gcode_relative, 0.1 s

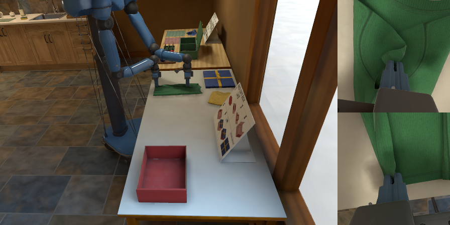R 302 34 28, 0 0 -100, 22 -98 0, 4. L 565 50 44, 0 0 -100, 22 -98 0, 2. Base. Camera 941 -1664 974, -25 79 -56, 96 27 -6

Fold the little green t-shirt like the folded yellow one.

T1 G91 G1 X0.6 Y-1.6 Z-0.1 A0.0 B0.0 C0.0 S2.5
T2 G91 G1 X1.0 Y-4.1 Z-2.1 A0.0 B0.0 C0.0 S0.0
